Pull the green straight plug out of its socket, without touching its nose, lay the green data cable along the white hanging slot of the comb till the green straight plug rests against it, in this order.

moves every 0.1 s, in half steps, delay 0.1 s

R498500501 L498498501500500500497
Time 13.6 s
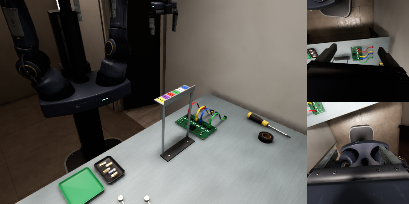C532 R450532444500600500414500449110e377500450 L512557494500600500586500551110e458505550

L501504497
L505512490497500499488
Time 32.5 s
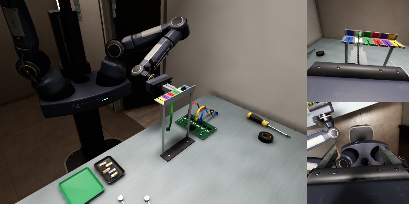C532 R450532444500600500414500449110e377500450 L523596418566500425425500434002e532555509

L497500499
L499504498
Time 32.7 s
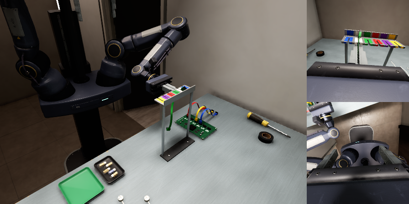C532 R450532444500600500414500449110e377500450 L523596418566500425425500434002e532555509

L503508495
L506512492
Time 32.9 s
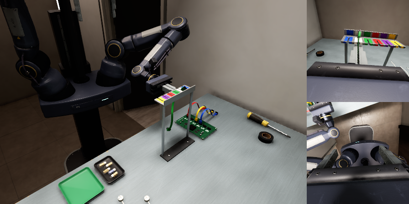C532 R450532444500600500414500449110e377500450 L524596418566500425425500434002e532556509

L507514489
L507514489
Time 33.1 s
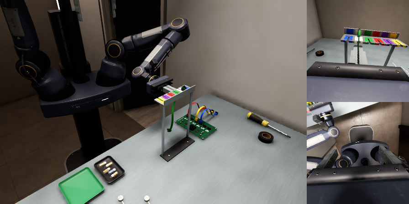C532 R450532444500600500414500449110e377500450 L524597417566500425425500434002e532557509

L505514490
L506514492
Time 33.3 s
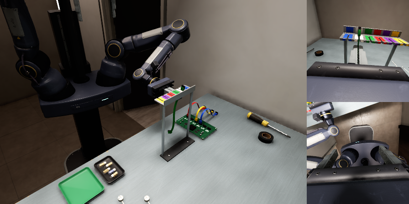C532 R450532444500600500414500449110e377500450 L526599416566500425425500434002e533558508

L505510494
L503506497
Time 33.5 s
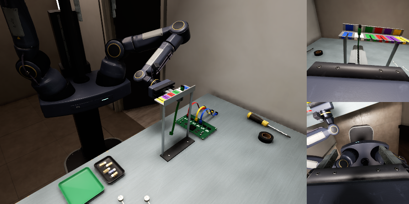C532 R450532444500600500414500449110e377500450 L526600415566500425425500434002e533560507

L499502498
hold
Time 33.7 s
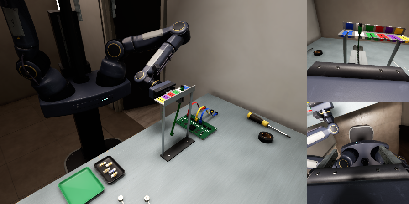C532 R450532444500600500414500449110e377500450 L527601414566500425425500434002e533560507

hold
hold
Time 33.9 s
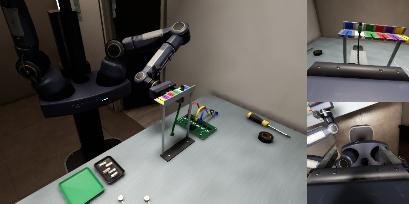C532 R450532444500600500414500449110e377500450 L527601414566500425425500434002e533560507

hold
hold
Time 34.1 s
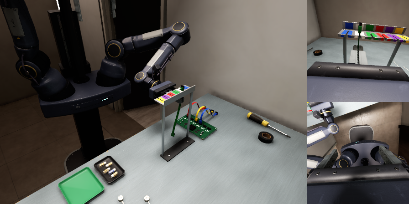C532 R450532444500600500414500449110e377500450 L527601414566500425425500434002e533560507

L498498501500500500533
hold
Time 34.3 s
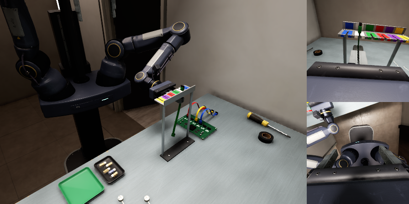C532 R450532444500600500414500449110e377500450 L527601414566500425425500434002e533560507

hold
hold
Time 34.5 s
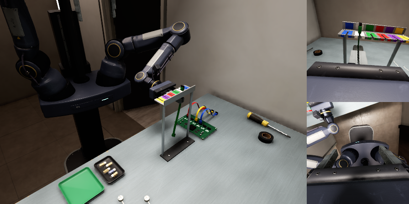C532 R450532444500600500414500449110e377500450 L527601414566500425425500434002e533560507

hold
hold
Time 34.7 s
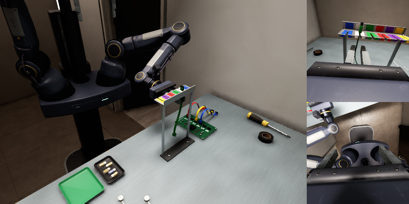C532 R450532444500600500414500449110e377500450 L527601414566500425425500434029e533560507

hold
hold
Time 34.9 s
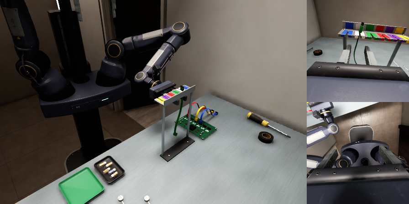C532 R450532444500600500414500449110e377500450 L527601414566500425425500434035e533560507

L495498504
L490498509
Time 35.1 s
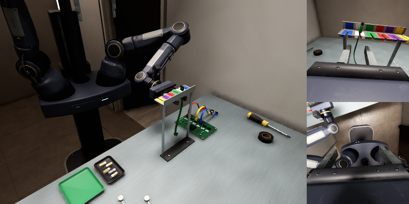C532 R450532444500600500414500449110e377500450 L527601414566500425425500434035e533560507

L483496518499500498503
L472494530
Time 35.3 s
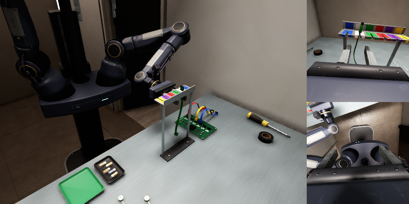C532 R450532444500600500414500449110e377500450 L526601415566500425425500434035e533560507

L462494539500500500507
L456492547e497496499
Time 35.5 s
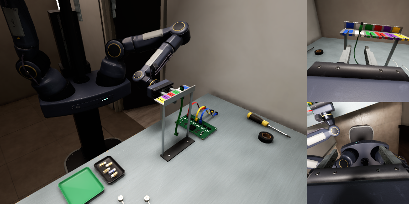C532 R450532444500600500414500449110e377500450 L524601418566500425425500434035e533560508

L455492550
L458492547
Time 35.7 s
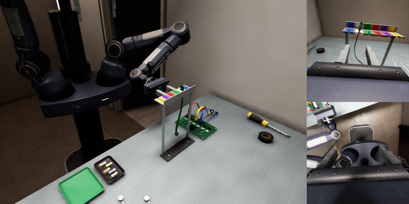C532 R450532444500600500414500449110e377500450 L520601423566500425425500434042e533560508

L467494535500500500503
L476496524
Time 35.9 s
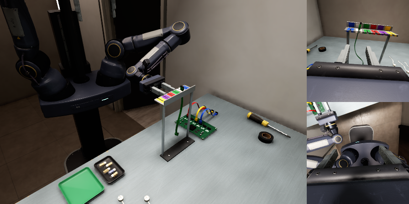C532 R450532444500600500414500449110e377500450 L515600428566500425425500434042e533560508

L484498515
L492498507
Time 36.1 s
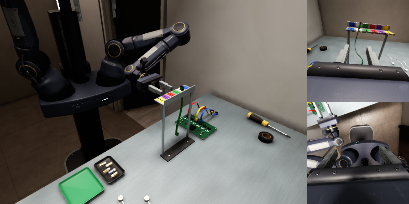C532 R450532444500600500414500449110e377500450 L513599430566500425425500434045e534561507

hold
hold
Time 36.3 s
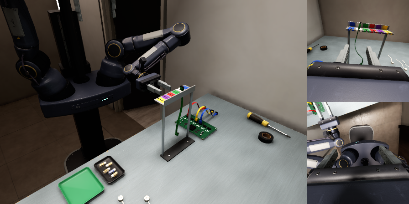C532 R450532444500600500414500449110e377500450 L512600431566500425425500434045e534561507

hold
hold
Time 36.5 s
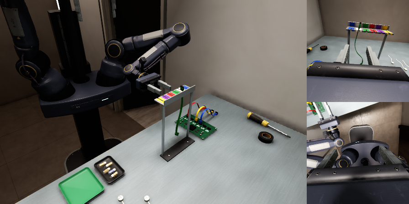C532 R450532444500600500414500449110e377500450 L512599431566500425425500434045e534561507

hold
hold
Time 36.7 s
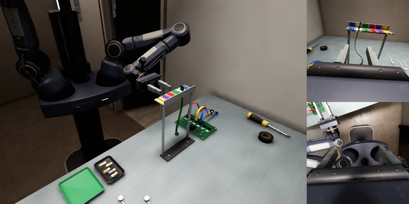C532 R450532444500600500414500449110e377500450 L512599431566500425425500434045e534561507

hold
hold
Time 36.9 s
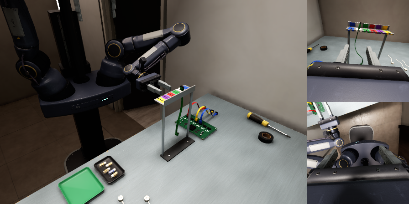C532 R450532444500600500414500449110e377500450 L512599431566500425425500434045e534561507

hold
